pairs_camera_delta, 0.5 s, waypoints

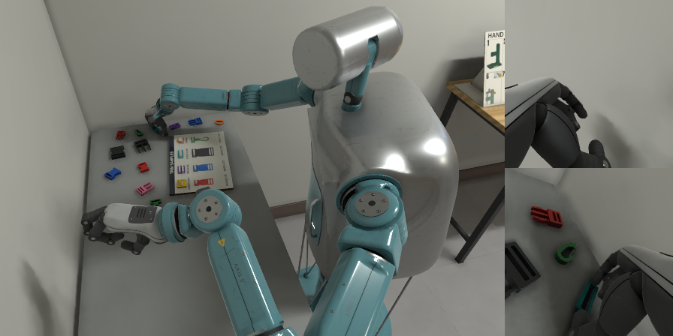R -357 -136 1408, -2 74 68, -70 -49 52, 27, tips 17 18 107, 16 76 107, 6 44 74. L -255 134 660, -59 60 54, 81 43 40, 23, tips 17 -20 106, 17 -73 107, 7 -43 74. Base. Camera 852, 2 -74 -67

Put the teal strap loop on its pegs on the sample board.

R: position x=+0 y=-5 z=-5 grip=-16 thumb thumb_x=+0 thumb_y=+9 thumb_z=-2 index index_x=+1 index_y=-9 index_z=-3 middle middle_x=+0 middle_y=+0 middle_z=-5 | L: position x=+0 y=+0 z=+0 grip=+1 thumb thumb_x=+0 thumb_y=+0 thumb_z=+0 index index_x=+0 index_y=+0 index_z=+0 middle middle_x=+0 middle_y=+0 middle_z=+0 | base forward=+0 left=+0 turn_left=+0.0
